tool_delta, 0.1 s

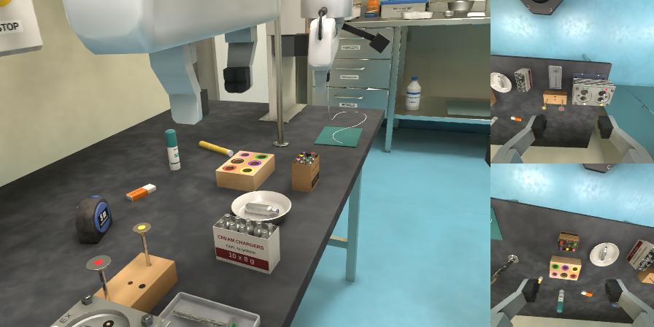R 134 151 723, -3 100 1, -26 0 -97, 80. L -23 54 261, 0 100 0, -36 0 -93, 62. Camera 1075, -2 39 92, 100 6 0

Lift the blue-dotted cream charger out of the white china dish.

R483528527500495502460 L493498507500500519500
